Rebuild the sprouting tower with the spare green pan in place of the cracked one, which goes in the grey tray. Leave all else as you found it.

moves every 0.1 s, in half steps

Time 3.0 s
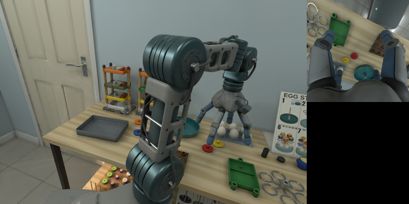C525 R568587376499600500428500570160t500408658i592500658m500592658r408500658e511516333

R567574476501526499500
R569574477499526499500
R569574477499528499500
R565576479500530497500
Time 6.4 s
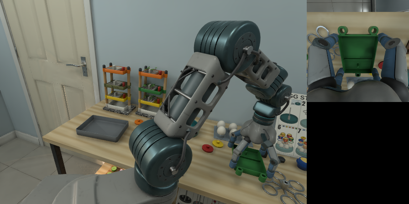C525 R593607367501600500459500591141t500420658i581500659m500581659r420500659e536507339

R500462500e503460503
R499472501e506466503
Re504480501
R500498500
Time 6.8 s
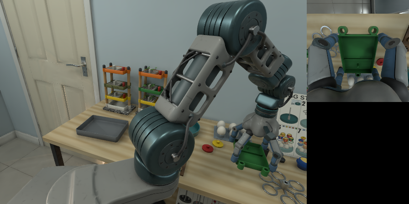C525 R593601367501600500459500591141t500420658i581500659m500581659r420500659e537500339

hold
hold
hold
hold
B499500504
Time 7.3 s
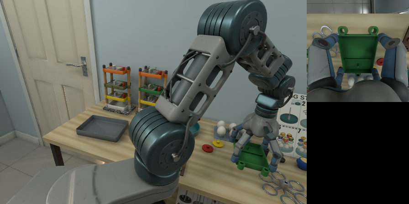C525 R593602367501600500459500591141t500420658i581500659m500581659r420500659e537500339

B498500510
B496500518
B495500526
Ri475501503m501475503r523501503 B493500533
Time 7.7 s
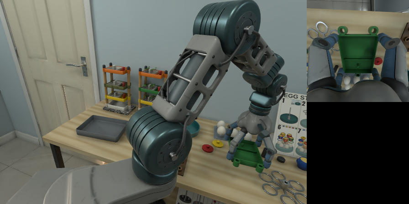C525 R589601372501600500454500589141t500420658i581500659m500581659r420500659e534500341

R499498501i475501503m501475503r523501503 B492500539
R499498501i475501503m501475503r523501503 B491500545
Ri475501503m501475503r523501503 B489499551
Ri475501503m501475503r523501503 B488499557
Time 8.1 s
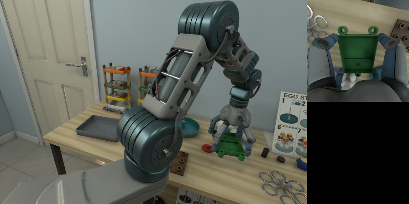C525 R576602385500600500443500582141t500420658i581500659m500581659r420500659e526500347

Ri475501503m502475503r523501503 B487499561
Ri475501503m502475503r523501503 B486499565
Ri475501503m502475503r523501503 B485499569
R498498501i475501503m502475503r523501503 B484499573
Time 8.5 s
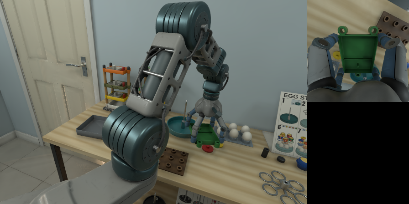C525 R555601400500600500427500569141t500420658i581500659m500581659r420500659e514500352

Ri475501503m502475503r523501502 B484499576
Ri475501503m502475503r523501502 B484499579
R500500500i475501503m502475503r523501502 B483499580
Ri475501503m502475503r523501503 B483498581
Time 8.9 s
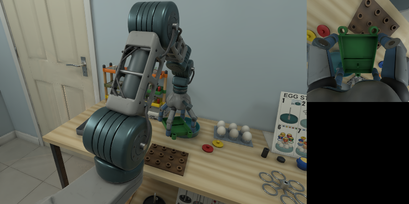C525 R526601412500600501413500549141t500420658i581500659m500581659r420500659e498500355

Ri475501503m502475503r523501503 B483498582
Ri475501503m502475503r523501503 B483498581
Ri475501503m502475503r523501503 B483499578
Ri475501503m502475503r523501503 B483499577
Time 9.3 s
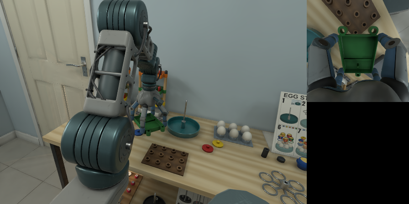C525 R494601416500600501403500525141t500420658i581500659m500581659r420500659e481500355

Ri475501503m502475503r523501503 B484499576
Ri475501503m502475503r523501502 B485499574
Ri475501503m502475503r523501502 B485499569
Ri475501503m502475503r523501502 B486499565
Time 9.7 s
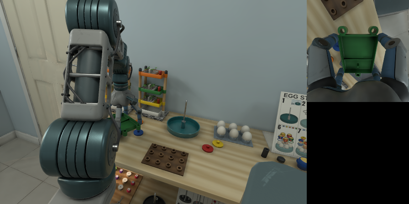C525 R465601413500600501400500503141t500420658i581500659m500581659r420500659e466500350

Ri475501503m502475503r523501503 B487499560
Ri475501503m502475503r523501503 B488499556
Ri475501503m502475503r523501503 B489499550
R503498499i475501503m502475503r523501503 B491499544
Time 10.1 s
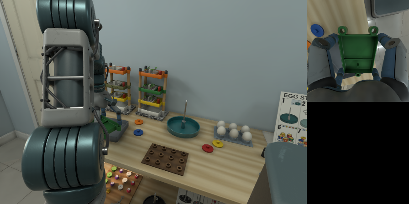C525 R444601406500600501401500485141t500420658i581500659m500581659r420500659e456500344

Ri475501503m502475503r523501503 B492499537
Ri475501503m503475503r523501502 B494499531
Ri475501503m503475503r523501502 B495499524
Ri475501503m503475503r523501502 B496499517
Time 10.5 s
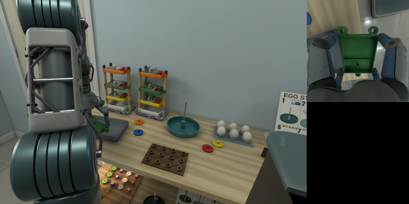C525 R432601400500600501403500475141t500420658i581500659m500581659r420500659e450500340

R502500501i475501503m503475503r522501503 B498499510
Ri475502503m503475503r522502503 B501499504
Ri475502503m503475503r522502503 B510499506
R500500500i475502503m503475503r523502503 B523500513
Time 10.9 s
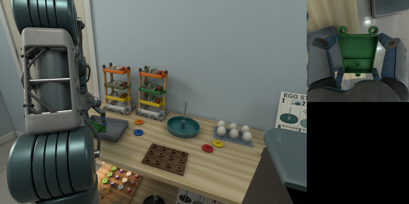C525 R430601400500600501404500473141t500420658i581500659m500581659r420500659e448500340

Ri475502503m503475503r523502503 B535500524
R493500500498500499500i475502503m503475503r523502502 B545501532
Ri475502503m503475503r523502502 B554502536
R496500499i475502503m503475503r523502502 B559502539
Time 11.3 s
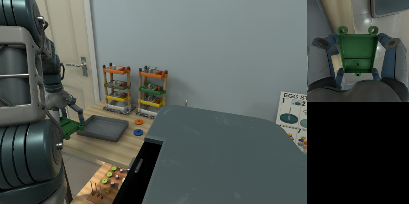C525 R400601402500600500406500466141t500420658i581500659m500581659r420500659e423500343

Ri475502503m503475503r522502503 B559502538
Rt501516502i475502503m503475503r522502503 B556502536
Rt501516502i475502503m503475503r522502503 B551502532
Rt501516502i475502503m503475503r523502503 B542502526
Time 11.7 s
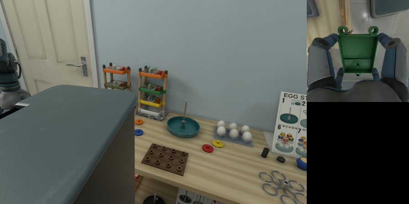C525 R361602400500600500410500457141t500420658i581500659m500581659r420500659e391500344

R503498500t501516502i475502503m503475503r523502503 B531501519
R507498502t501516502i475502503m503475503r523502502 B517501510
Rt501516502i475502503m503475503r522502502
Rt501516502i475502503m503475503r522502502
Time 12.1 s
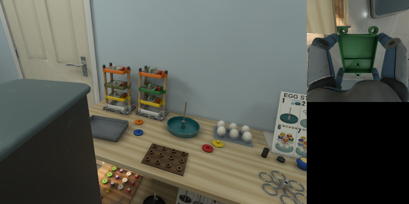C525 R347602398500600500412500453141t500420658i581500659m500581659r420500659e379500344

Rt501516502i474502503m503475503r522502503
Rt501516502i474502503m503475503r522502503
Rt501516502i474502503m504475503r522502503
Rt501516502i475502503m504475503r522502503
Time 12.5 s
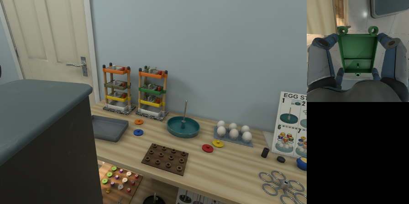C525 R348602398500600500412500453141t500420658i581500659m500581659r420500659e380500344

Rt501516502i475502503m504475503r522502503
Rt501516502i475502503m504475503r522502503
Rt501516502i474502503m504475503r522502502
Rt501516502i474502503m504475503r522502502
Rt501516502i474502503m504475503r522502502 B500500500
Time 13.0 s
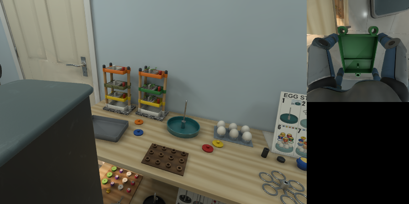C525 R348602398500600500412500453141t500420658i581500659m500581659r420500659e380500344

Rt501516502i474502503m504475503r522502503 B501500497
Rt501516502i474502503m504475503r522502503 B504500491
Rt501516502i474502503m504475503r522502503 B506500483
Rt501516502i474502503m504475503r522502503 B509500476
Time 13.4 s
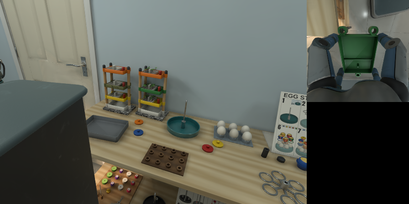C525 R351602401500600500410500456141t500420658i581500659m500581659r420500659e380500345

Rt501516502i474502503m504475503r522502503 B512500469
R501500501t501516502i474502503m504475503r522502503 B514499463
Rt501516502i474502503m504475503r522502503 B516499456
Rt501516502i474502503m504475503r522502502 B518499451
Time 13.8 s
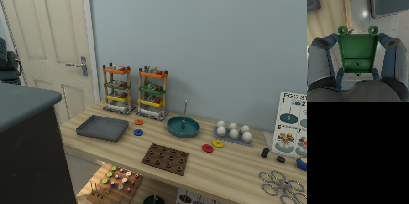C525 R361602411500600500405500467141t500420658i581500659m500581659r420500659e383500351

Rt501516502i474502503m504475503r522502502 B521499446
Rt501516502i474502503m504475503r522502502 B523499441
Rt501516502i474502503m504474503r522502503 B524498436
Rt501516502i474502503m504474503r522502503 B526498431
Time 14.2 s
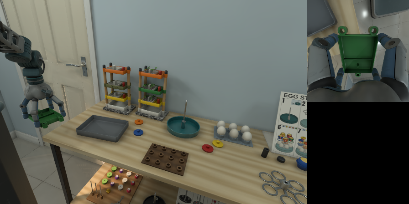C525 R378602424500600500401500486141t500420658i581500659m500581659r420500659e388500361

R503498499t501516502i474502503m504474503r522502503 B528498429
R500500500t501516502i474502503m504475503r522502503 B529498426
Rt501516502i474502503m504475503r522502503 B530498422
Rt501516502i474502503m504475503r522502503 B531497420
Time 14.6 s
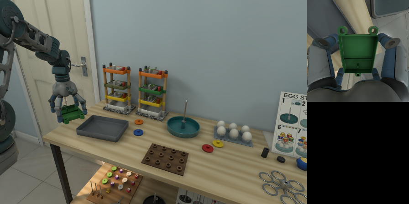C525 R401602435500600500400500509141t500420658i581500659m500581659r420500659e396500371

Rt501515502i474502503m504474503r522502503 B531497419
Rt501515502i474502503m504474503r522502502 B531497419
Rt501516502i474502503m504474503r522502502 B532497420
Rt501516502i474502503m504475503r521502502 B532497420
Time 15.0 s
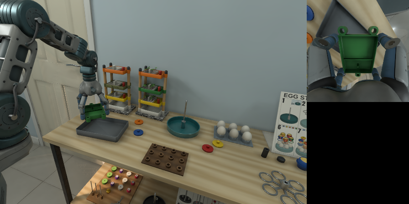C525 R430602440500600500406500534141t500420658i581500659m500581659r420500659e409500380

Rt501516502i474502503m504474503r521502503 B531497421
Rt501515502i474502503m504474503r521502503 B530497422
Rt501515502i474502503m504474503r521502503 B530497424
Rt501515502i474502503m504474503r521502503 B529497427
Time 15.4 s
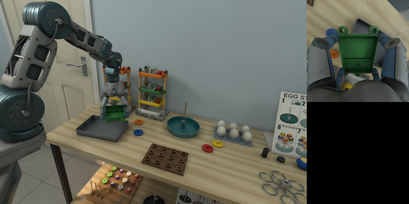C525 R458602438500600500417500557141t500420658i581500659m500581659r420500659e422500385

Rt501516502i474502503m504475503r521502503 B528497431
Rt501516502i474502503m504475503r521502503 B526498435
Rt501515502i474502503m504474503r521502503 B524498439
Rt501515502i474502503m504474503r521502503 B523498442
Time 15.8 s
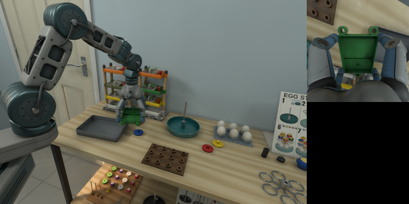C525 R480602431500600500431500572141t500420658i581500659m500581659r420500659e435500386

Rt501515502i474502503m504474503r521502503 B521498446
Rt501516502i474502503m504474502r521502502 B519498452
Rt501516502i474502503m504474502r521502502 B516498458
R498498501t501515502i474502503m504474503r521502502 B514499464
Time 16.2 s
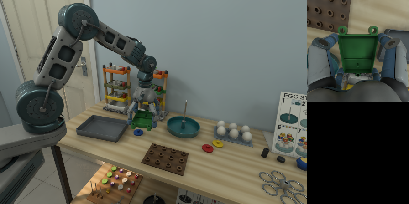C525 R494602424500600500442500582141t500420658i581500659m500581659r420500659e444500386

Rt501515502i473502503m504475503r521502503 B512499469
Rt501516502i473502503m504475503r521502503 B509499474
Rt501516502i474502503m504474503r521502503 B506499481
Rt501515502i474502503m504474503r521502503 B504499488
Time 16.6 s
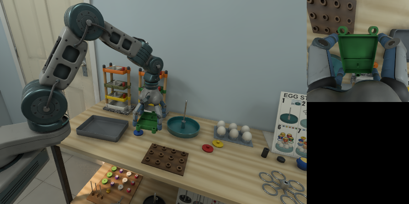C525 R500601420500600500448500585141t500420658i581500659m500581659r420500659e448500386

R498500501t501515502i474502503m504474503r521502503
Rt501515502i473502503m504474503r521502503 B500499497
Rt501516502i473502503m504474503r521502503 B500499496
R500498500t501516502i473502503m504474502r521502502 B501499494
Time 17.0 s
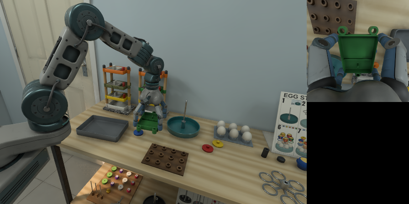C525 R501602420500600500448500586141t500420658i581500659m500581659r420500659e449500385

Rt501515502i473502503m504474502r521502502 B502499493
Rt501515502i473502503m504474503r521502503 B503499493
Rt501516502i473502503m504475503r521502503 B503499492
Rt501516502i473502503m504475503r521502503 B503499491
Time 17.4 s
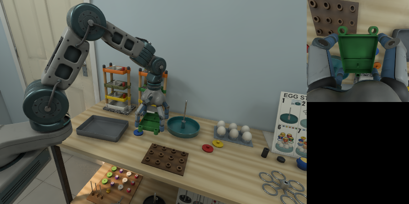C525 R503602418500600500451500587141t500420658i581500659m500581659r420500659e450500385

Rt501515502i473502503m504474503r521502503 B504499490
Rt501515502i473502503m504474503r521502503 B505499489
Rt501515502i473502503m504474503r521502503 B505499489
Rt501516502i473502502m504474502r521502502 B505499488
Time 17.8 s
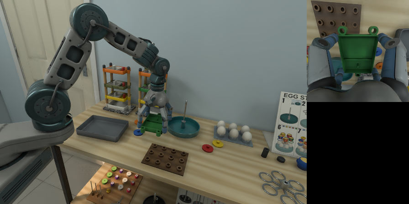C525 R507602415500600500454500589141t500420658i581500659m500581659r420500659e452500384

Rt501516502i473502503m504474502r521502502 B505499487
Rt501515502i473502503m504474502r521502502 B506499485
Rt501515502i473502503m504475503r521502503 B506499485
Rt501516502i473502503m504475503r521502503 B506499485
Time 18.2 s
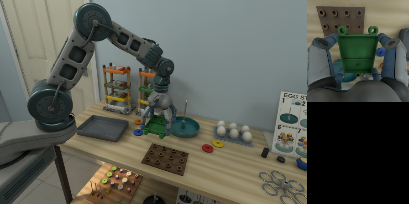C525 R511602412500600500458500591141t500420658i581500659m500581659r420500659e455500384

Rt501516502i473502503m504475503r521502503 B506499484
Rt501515502i473502503m504474503r521502503 B507499483
Rt501515502i473502503m504474503r521502503 B507499484
Rt501515502i473502503m504474503r521502503 B506499484
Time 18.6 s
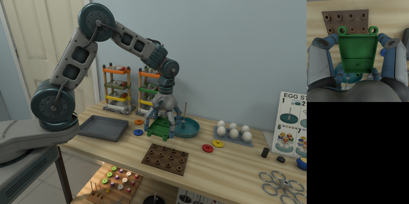C525 R515602408500600500463500593141t500420658i581500659m500581659r420500659e458500383

Rt501516502i473502503m504474503r521502503 B506499484
Rt501516502i473502503m504474503r521502503 B506499483
Rt501516502i473502502m504474502r521502502 B506499484
Rt501515502i473502503m504474502r521502502 B506499484
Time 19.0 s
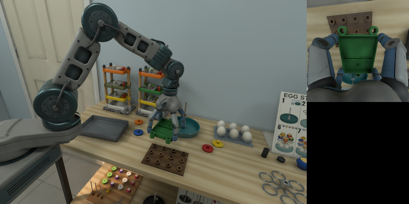C525 R519601404500600500468500595141t500420658i581500659m500581659r420500659e460500382

Rt501515502i473502503m504474502r521502502 B506499485
Rt501516502i473502503m504475503r521502503 B505499486
Rt501516502i473502503m504475503r521502503 B504499487
Rt501516502i473502503m504475503r521502503 B504499487
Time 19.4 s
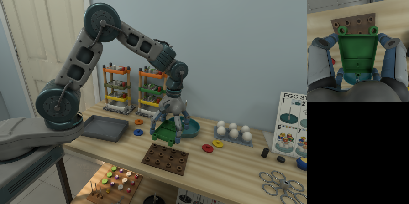C525 R522601400500600500472500596141t500420658i581500659m500581659r420500659e463500380

Rt501515502i473502503m504474503r521502503 B504499488
Rt501515502i473502503m504474503r521502503 B504499489
Rt501515502i473502503m504474503r521502503 B504499491
Rt501516502i473502503m504474503r521502503 B503499492
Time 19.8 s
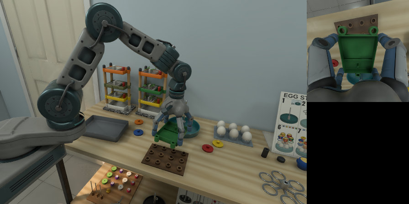C525 R525602397500600500475500597141t500420658i581500659m500581659r420500659e464500380

Rt501516502i473502502m504474502r521502502 B502499494
Rt501516502i473503502m504474502r521503502 B502499495
Rt501515502i473503503m504474503r521503503 B501499496
Rt501516502i473503503m504475503r521503503 B500499497
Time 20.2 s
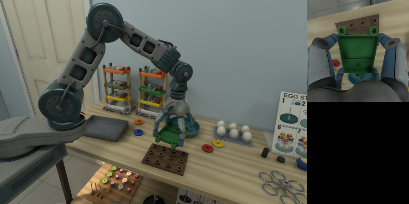C525 R525602397500600500476500597141t500420658i581500659m500580659r420500659e465500379

Rt501516502i473503503m504475503r521503503
Rt501516502i473503503m504474503r521503503
Rt501515502i473503503m504474503r521503503
Rt501515502i473503503m504474503r521503503
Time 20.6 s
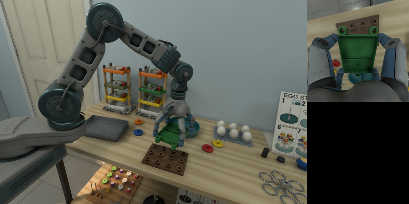C525 R525601396500600500476500597141t500420658i581500659m500581659r420500659e465500379

Rt501516502i473503503m504474502r521503502
Rt501516502i473503503m504474502r521503502
Rt501516502i473503502m504474502r521503502
Rt501516502i473503503m504475503r520503503
Rt501516502i473503503m504475503r520503503
Rt501516502i473503503m504475503r520503503
Rt501515502i473503503m504474503r521503503 B500500500
Rt501515502i473503503m504474503r521503503
Rt501516502i473503503m504474503r521503503
Rt501516502i473503502m504475502r521503502
Rt501516502i473503502m504475502r520503502
Rt501515502i473503503m504474502r520503502
Rt501516502i473503503m504475503r520503503
Rt501516502i473503503m504475503r520503503
Rt501516502i473503503m504475503r520503503
Rt501515502i473503503m504475503r521503503
Rt501515502i473503503m504474503r521503503
Rt501516502i473503503m504474503r520503503
Rt501516502i473503503m504475503r520503503
Rt501516502i473503502m504475502r520503502
Rt501515502i473503502m504475502r521503502
Rt501515502i473503503m504474503r521503503
R489502502t501516502i473503503m504475503r520503503
R473504504t501516502i473503503m504475503r520503503
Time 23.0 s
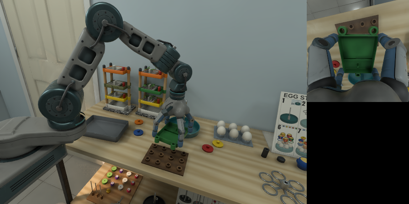C525 R524602396500600500476500597141t500420658i581500659m500581659r420500659e465500379

R452508507t501516502i473503503m504475503r520503503
R435514508t501516502i473503503m504474503r520503503
R419518511t501515502i473503502m504474502r520503502
R406522515t501516502i473503502m504475502r520503502
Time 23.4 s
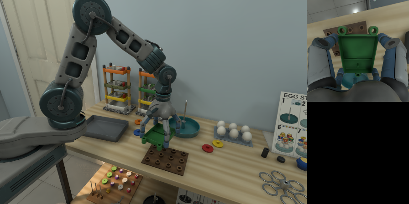C525 R509605398501600500477500597141t500420658i581500659m500580659r420500659e457496379

R404526516t501516502i473503503m504475502r520503502
R404530516t501516502i473503503m504475503r520503503
R407534518t501516502i474503503m504475503r520503503
R410538518499502502500t501516502i473503503m504475503r520503503
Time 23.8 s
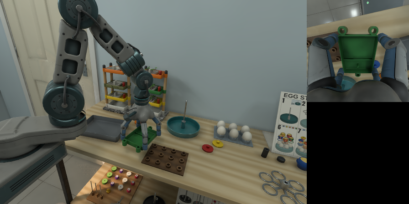C525 R488613402501600500477500597141t500420658i581500659m500580659r420500659e447492381

R423542516t501516502i473503503m504475503r520503503
R437544516t501516502i473503503m504475503r520503503e505504518
R458538513t501516502i473503503m504475503r520503503e517508506
R477526506t501516502i473503502m504475502r520503502e521508501
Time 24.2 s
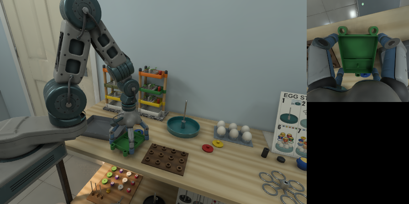C525 R476621405500600499478501597141t500420658i581500659m500580659r420500659e447493385

R489514502t501516502i473503502m504475502r520503502e513506499
Rt501516502i473503502m504475502r520503502
Rt501516502i474503503m504475503r520503503
Rt501516502i474503503m504475503r520503503
R500500500t501516502i474503503m504475503r520503503
